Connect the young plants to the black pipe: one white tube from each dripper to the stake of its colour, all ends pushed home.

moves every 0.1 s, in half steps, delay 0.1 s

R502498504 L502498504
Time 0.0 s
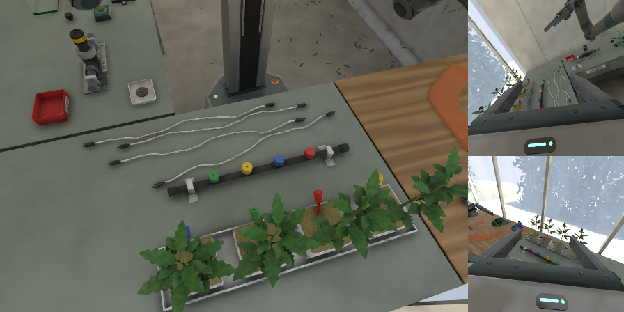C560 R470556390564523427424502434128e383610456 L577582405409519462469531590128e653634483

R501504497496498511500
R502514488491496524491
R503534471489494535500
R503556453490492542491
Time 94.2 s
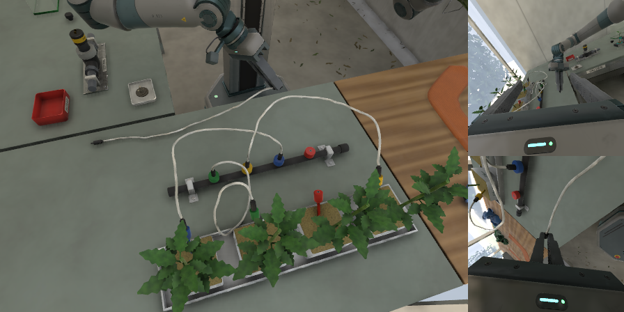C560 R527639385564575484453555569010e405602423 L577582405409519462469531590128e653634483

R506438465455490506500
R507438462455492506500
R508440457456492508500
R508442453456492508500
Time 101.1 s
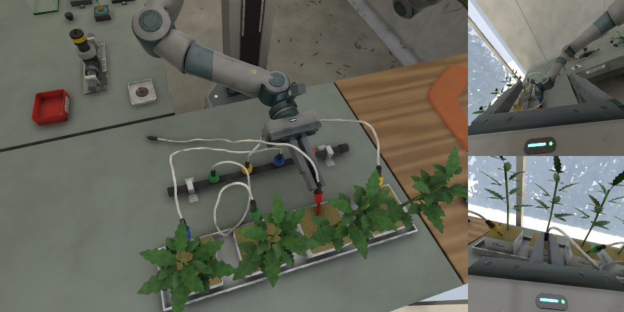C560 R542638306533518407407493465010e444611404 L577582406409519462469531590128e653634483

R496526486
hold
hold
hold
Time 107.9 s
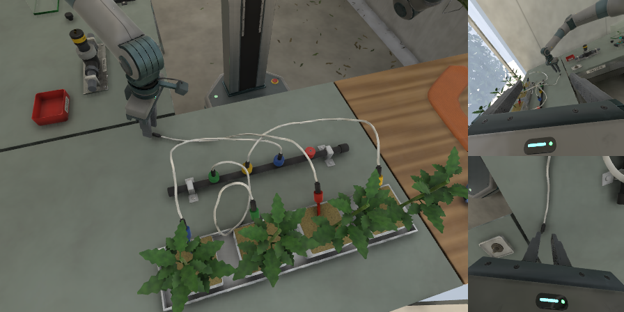C560 R435659361480598504479500402027e399568422 L577582405409519462469531590128e653634483

R516526513500512500500
R516528513500512500500
R511530510
R506532508500504500497
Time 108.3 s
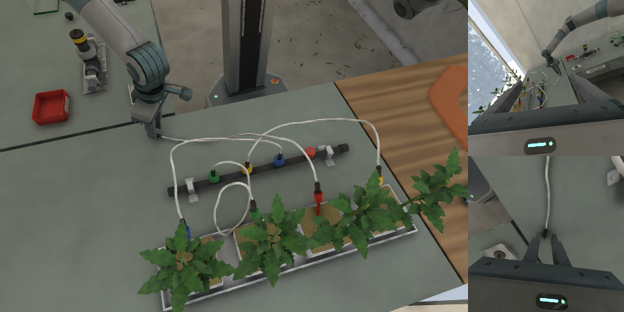C560 R438665363480598506472500404027e400569421 L577582405409519462469531590128e653634483

R502526504
R502518504
R501508502
hold
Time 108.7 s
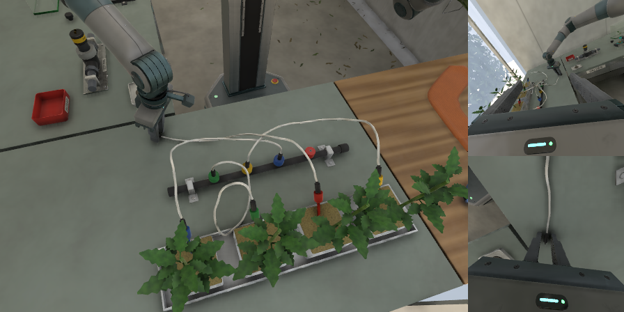C560 R438669363480598506471500404024e401572420 L577582405409519462469531590128e653634483

R501498502
R501498502500498500476
hold
hold
R502498504
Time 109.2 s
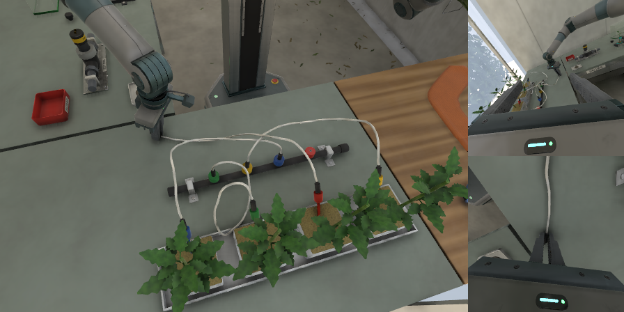C560 R438670363480598506472500404010e401572420 L577582405409519462469531590128e653634483

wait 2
R502476506498502494500
R506456508493502488500
R508444508488504477500
R511446510482506469500
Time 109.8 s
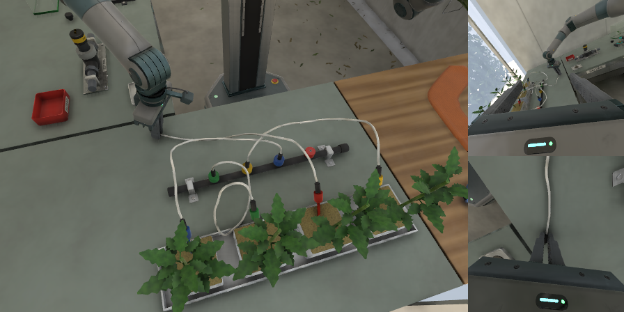C560 R438667363483598505471500404010e399571422 L577582404409519462469531590128e653634483

R514452507479506461500
R517454508478508459500
R519456509480508459500
R522454510478508459500
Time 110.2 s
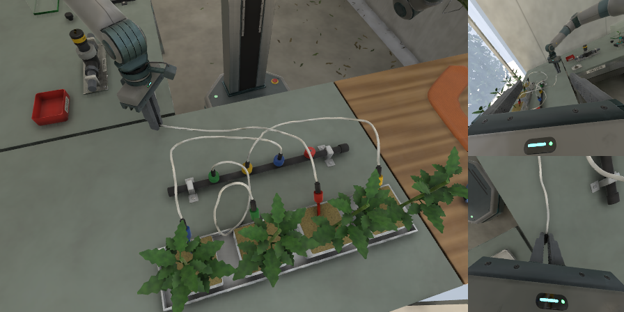C560 R440658364504600493467495406010e387570435 L577582405409519462469531590128e653634483

R524454511478508459500
R528452514477508458500
R532450514479508457500
R535448515480508459500
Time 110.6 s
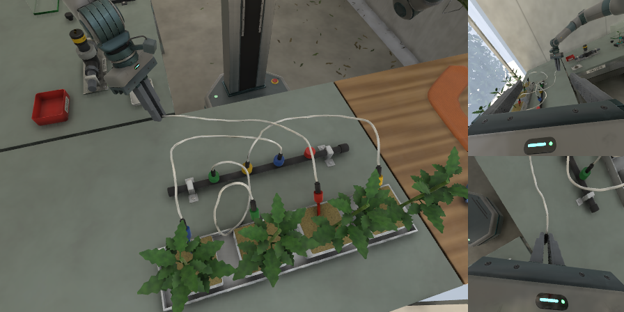C560 R444650366528594479460491409010e378572450 L577582405409519462469531590128e653634483

R539450516480508459500
R542450517478508459500
R549450518479508457500
R558446518480508459500
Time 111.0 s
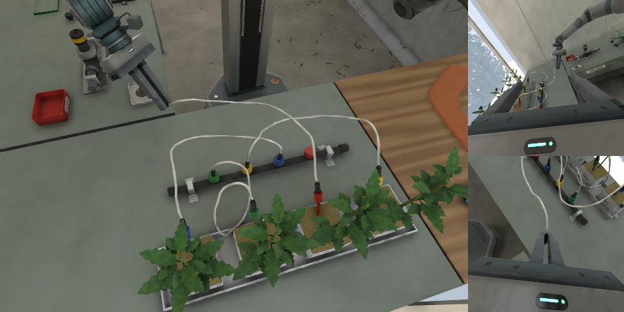C560 R451641368549580466453491412010e372573462 L577582405409519462469531590128e653634483

R567446519482506458500e490512537
R575446518482506458500e494514527
R585446515483506455500
R594446511484508457500
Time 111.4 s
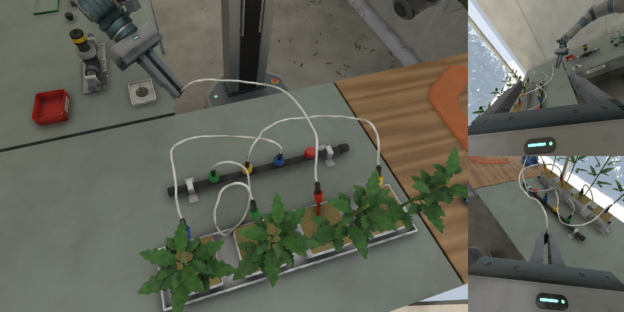C560 R462632371566560455447493415010e370574470 L577582405409519462469531590128e653634483

R585458509489506465500
R569470507493504475500
R555478502496502480500
R549480503495504483500
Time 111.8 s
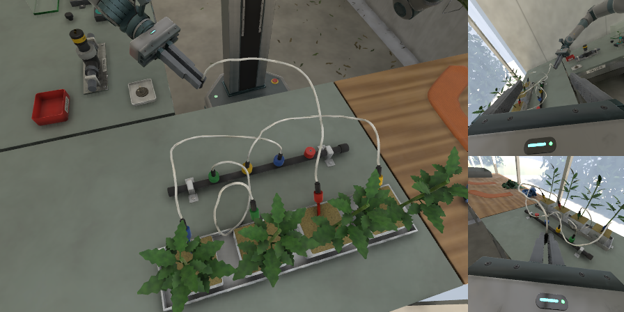C560 R477625372575541448443499418010e371575468 L577582405409519462469531590128e653634483

R549480503495504485500
R544480505496502486500
R535484505498500490500
R527490501498502494500
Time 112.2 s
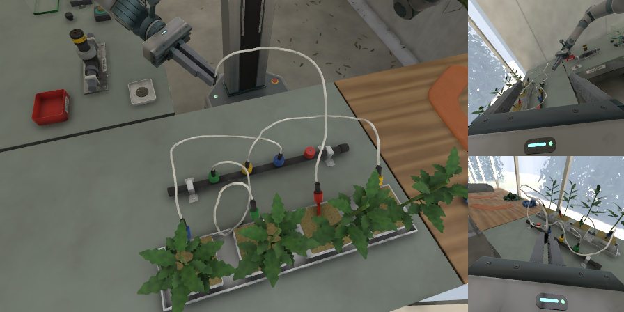C560 R485622372578531446442503419010e372574463 L577582405409519462469531590128e653634483

R522494499498502496500
R520498500498504496500
R520496500500504496500
R520494500
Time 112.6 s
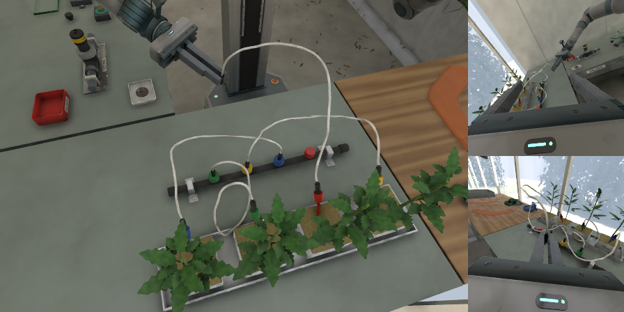C560 R489621372579528445442505419010e374574460 L577582405409519462469531590128e653634483

R520492500501502497500
R520492500499502498500
R522494499498502496500e510504478
R522494501498502496500e511506480
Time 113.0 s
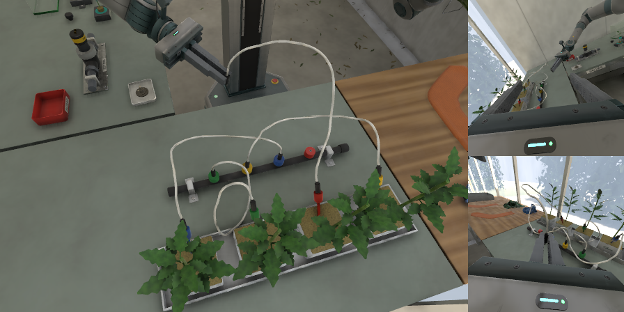C560 R492621371579526444441507420010e375574457 L577582405409519462469531590128e653634483

R520494502499502494500e508514483 Le497502497
R520492502
R522494499499502494500
R551494491500506489500
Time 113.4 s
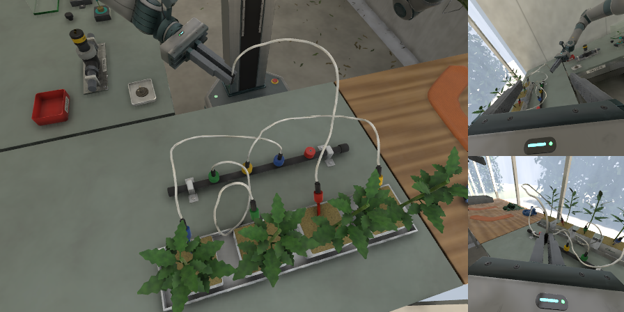C560 R496620371579524443440508420010e376575454 L577582405409519462469531590128e653634483

R588492482497510484500
R615498470498514481500e569560394
R625506461497518484500
R621516456497522488500
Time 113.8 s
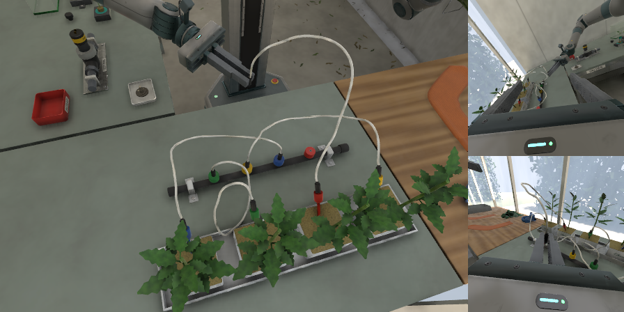C560 R509619368578517439437512423010e383581442 L577582405409519462469531590128e653634483

R615524453497526493500
R605536450496530500500
R594544451492534506500
R581552450488538514500e644564414
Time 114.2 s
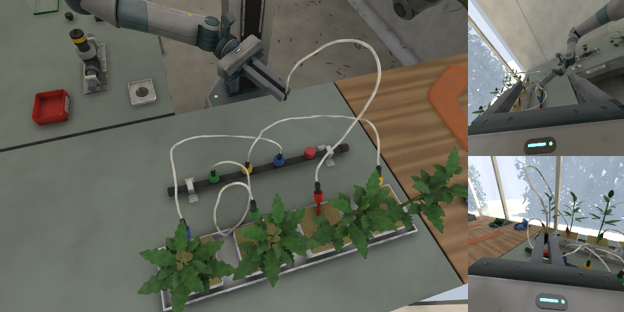C560 R530623358569511428427515433010e402594422 L577582405409519462469531590128e653634483

R570558450486540519500
R558566449488532518500
R549576446492520512500
R533574451496510506500
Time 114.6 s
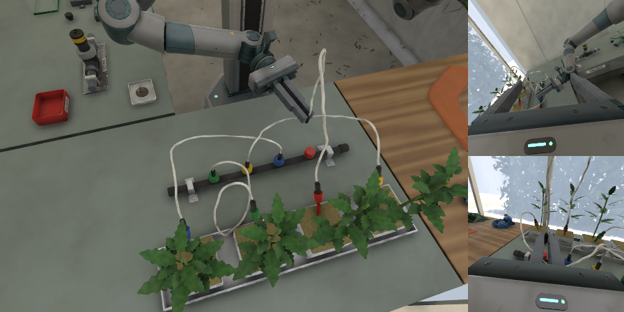C560 R543634349550511414413503450010e427606409 L577582405409519462469531590128e653634483

R521564463
R510540478
hold
hold
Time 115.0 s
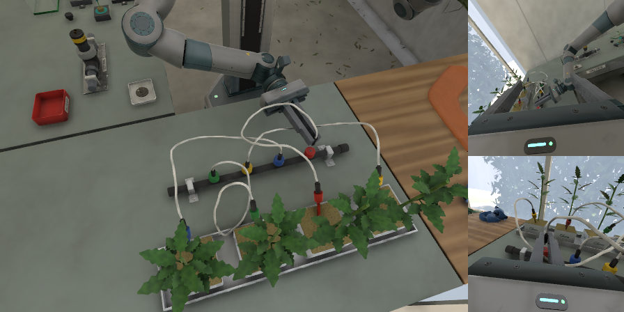C560 R548646341546511412411500454010e437613408 L577582405409519462469531590128e653634483

R498498501
hold
hold
hold
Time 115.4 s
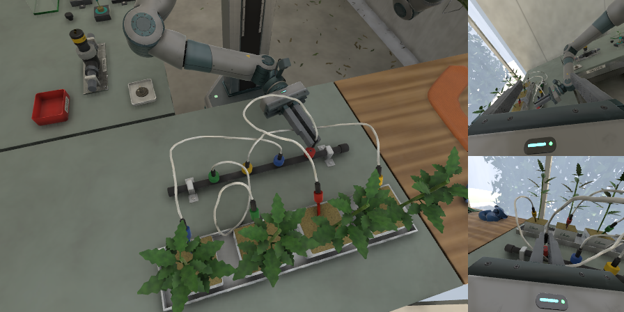C560 R548647341546511412411500454010e437614408 L577582405409519462469531590128e653634483

hold
hold
hold
hold
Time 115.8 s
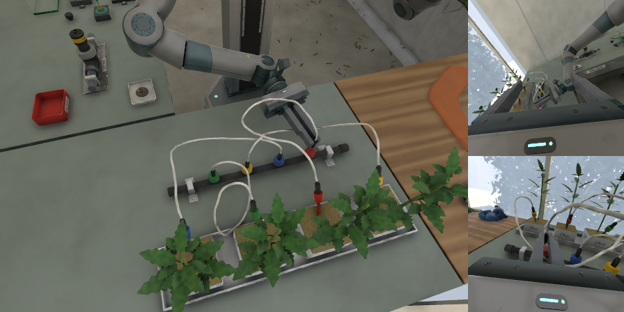C560 R548647341546511412411500454010e437614408 L577582405409519462469531590128e653634483

hold
hold
hold
hold
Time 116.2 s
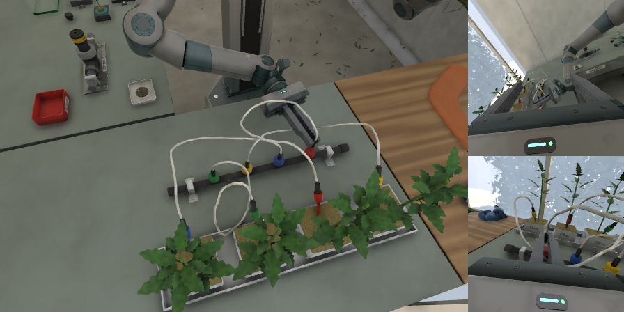C560 R548647341546511412411500454010e437614408 L577582405409519462469531590128e653634483

hold
hold
hold
hold
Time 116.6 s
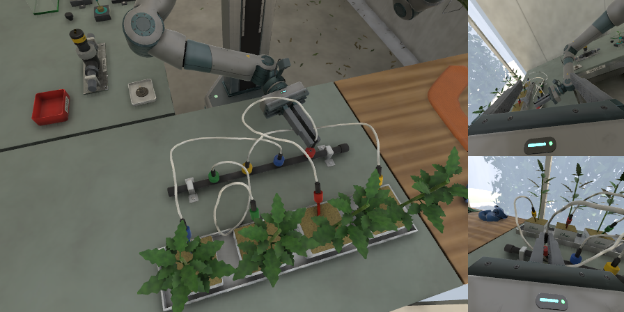C560 R548647341546511412411500454010e437614408 L577582405409519462469531590128e653634483

hold
hold
hold
R500502500
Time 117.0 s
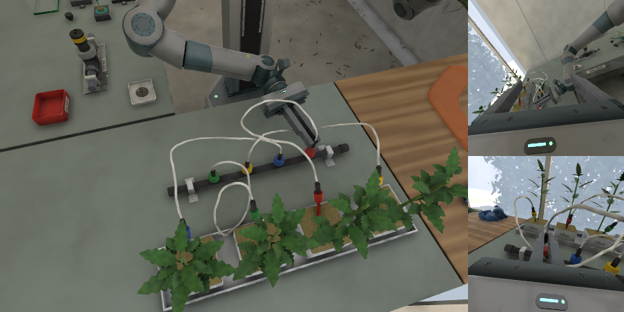C560 R548647341546511412411500454010e437614408 L577582405409519462469531590128e653634483

R499506498
R499508498
R500510500
R501512502
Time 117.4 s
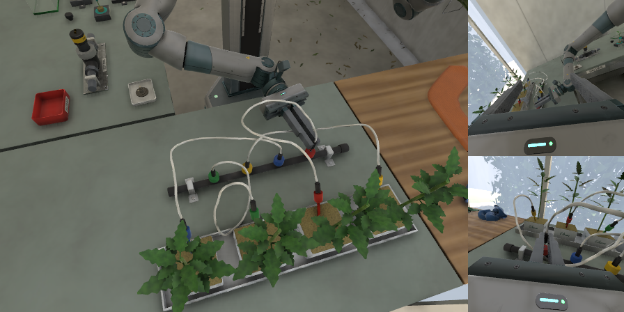C560 R548648340546511412411500454010e437614408 L577582405409519462469531590128e653634483

R499514503501500502500
R499518503503500503500e506500498
R499522503e506498498
R499520503503500503500e506500498
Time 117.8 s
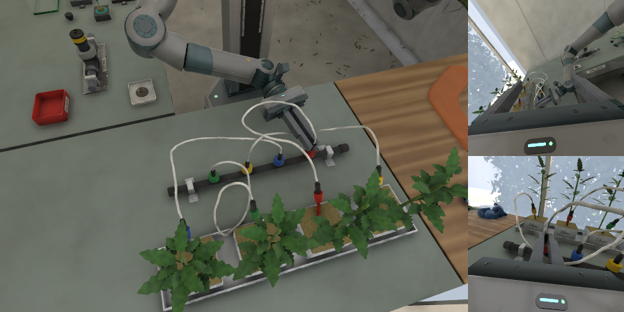C560 R548650340546511412411500454010e437615408 L577582405409519462469531590128e653634483

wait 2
R498518501
hold
R498520501505498502500
R499528503506492504500
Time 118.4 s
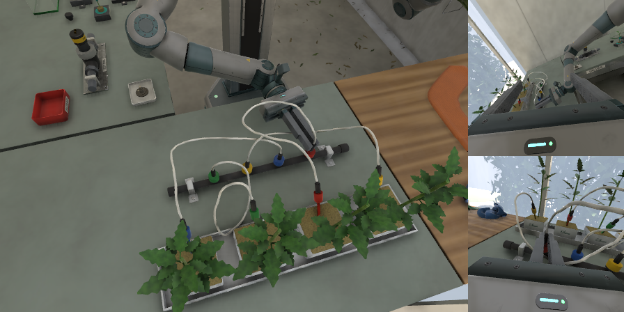C560 R548651340546511412411499454010e438615408 L577582405409519462469531590128e653634483

R497536503509484505500
R499540503509474505500
R499542503509466507500
R499542503509462507500
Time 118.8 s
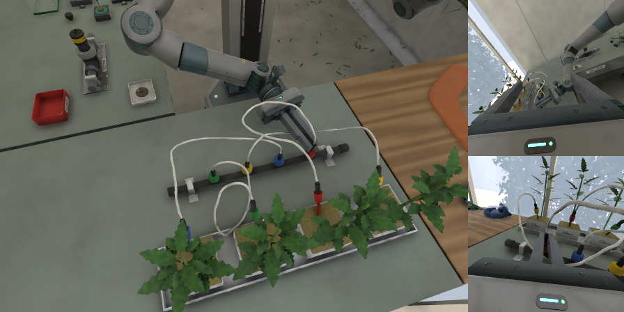C560 R548651340553510416416499447010e434614409 L577582405409519462469531590128e653634483

R499542503509464507500
R497542503510476509500
hold
hold
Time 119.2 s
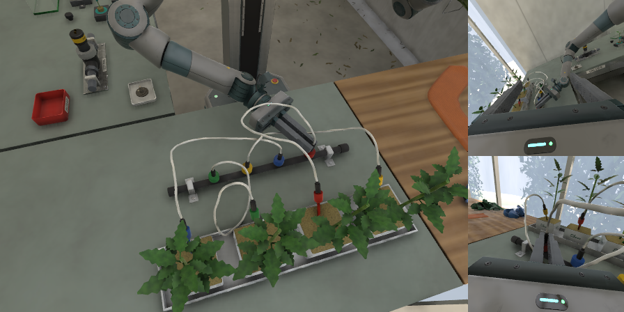C560 R548651340570510430429499429010e427611412 L577582405409519462469531590128e653634483

R499540503508500508500
hold
hold
hold
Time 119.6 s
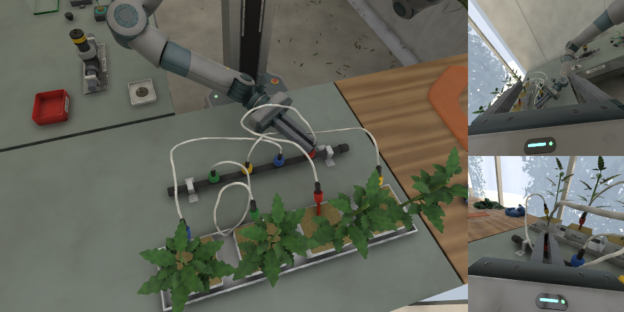C560 R548652340571510430430498429010e427611412 L577582405409519462469531590128e653634483

R497536503509506507500
R497538503509516507500
R496538506509526507500
R496538506509532505500
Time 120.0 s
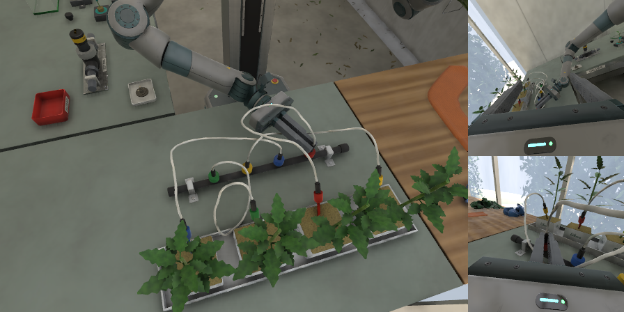C560 R548652340568511427427499432010e428611411 L577582405409519462469531590128e653634483

R496538506509536505500e551520487
R496538506509536505500
R496538506509524507500
hold
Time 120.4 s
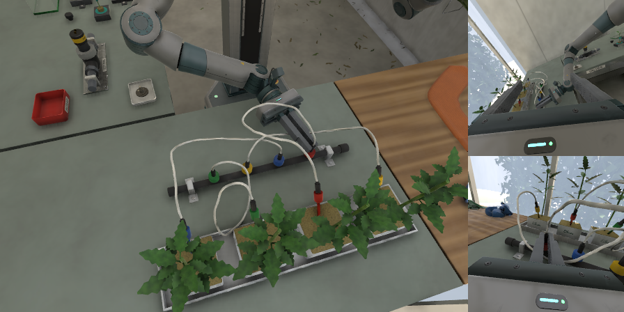C560 R548652340550511414414499450010e436615409 L577582405409519462469531590128e653634483

hold
hold
hold
R496524506508500503500
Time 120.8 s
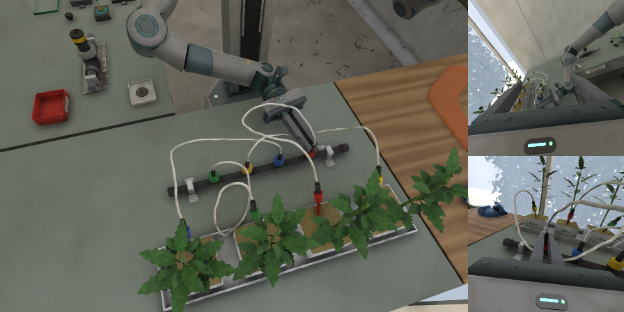C560 R548652340546511412411499454010e438616408 L577582405409519462469531590128e653634483

R498514505505500502500
R499502503501500502500
R501492502497500499500
R501490502
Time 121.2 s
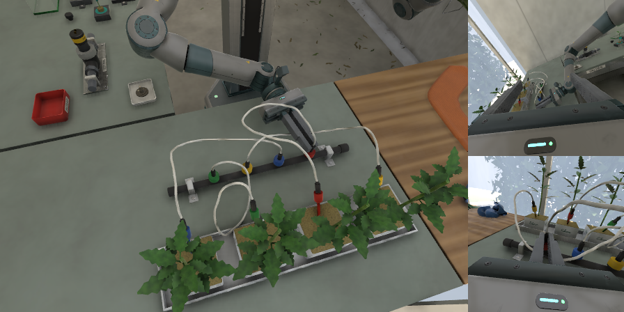C560 R548652340546511412411499454010e438616409 L577582405409519462469531590128e653634483

hold
R501488502
hold
hold
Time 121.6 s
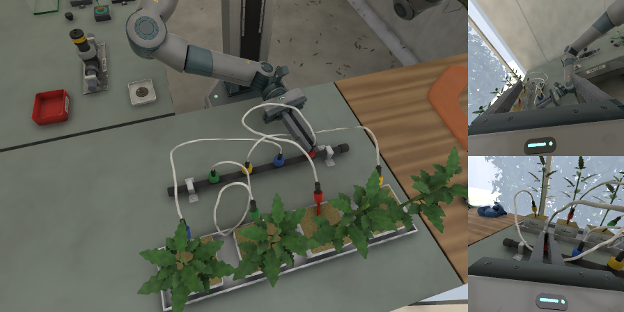C560 R548652340546511412411499454010e438616409 L577582405409519462469531590128e653634483

R501492502497500499517
R498494505
R488502527500500500500
R475494548
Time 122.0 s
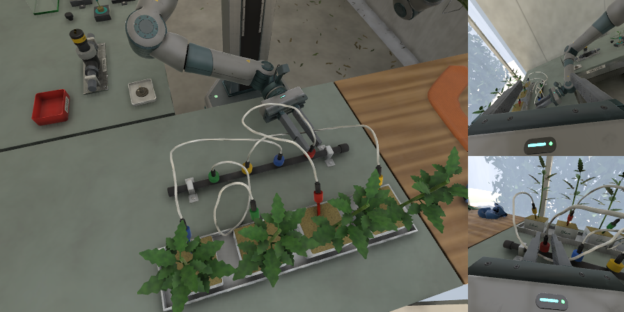C560 R548651341546510412411499454027e438615408 L577582405409519462469531590128e653634483

R465476576e460492513
R463458595501500502500
R469444605509500507500
R481432602520500511503
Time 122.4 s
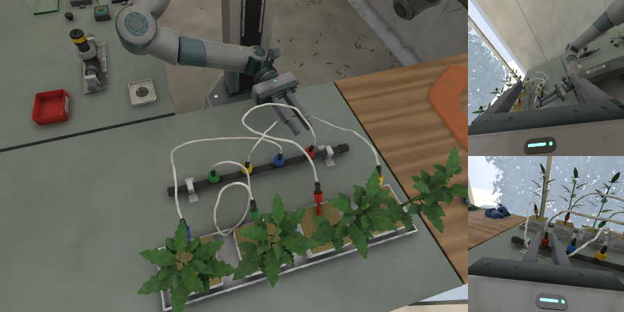C560 R542647354546511412411499454027e431614411 L577582405409519462469531590128e653634483

R500418591530500513500
R516410578534500518504e533424455
R537404560537500521500e563408440
R550400544538500523504e585394435
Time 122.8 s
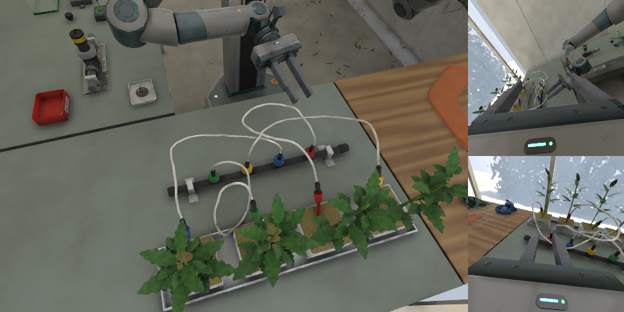C560 R542632369544530415411500454034e430605408 L577582405409519462469531590128e653634483

R560400528540500522500
R564400518540500522504
R562404508539500520500
R555410500539500520504
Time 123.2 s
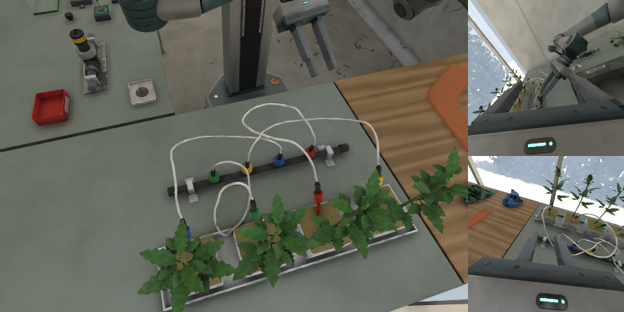C560 R553615374538555426411499454042e445586397 L577582405409519462469531590128e653634483

R539426499537500519500
R524442500533500516500
R510466502
R502484504511500504500
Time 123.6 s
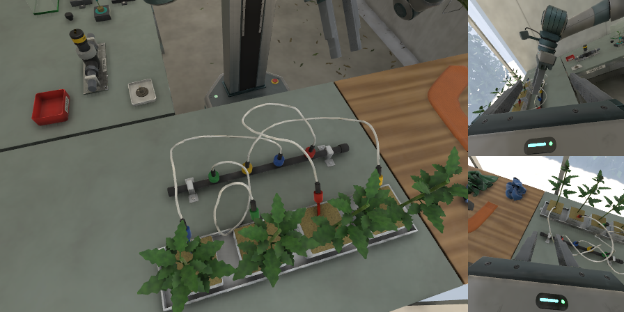C560 R560602373530574440411499454046e458569393 L577582405409519462469531590128e653634483

hold
R499498503
hold
hold
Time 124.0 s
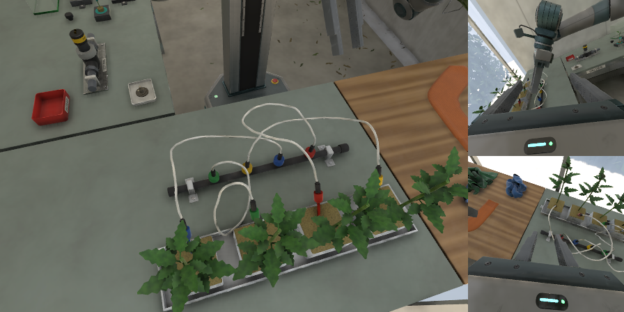C560 R560601373530576442411499454046e459567393 L577582405409519462469531590128e653634483

hold
hold
R497500503
hold
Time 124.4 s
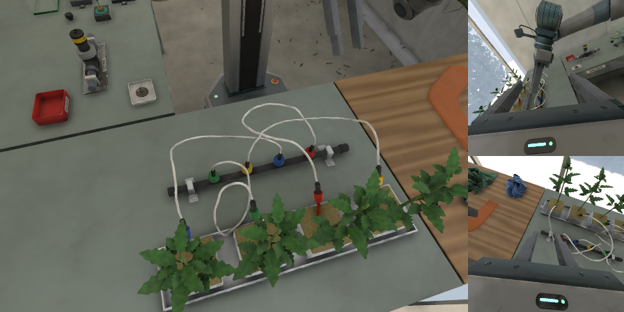C560 R560601373530576442411499454046e459567393 L577582405409519462469531590128e653634483

hold
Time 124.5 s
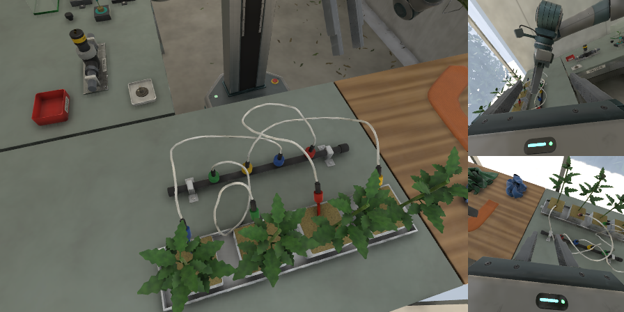C560 R560601373530576442411499454046e459567393 L577582405409519462469531590128e653634483

hold
hold
hold
R498498501
done
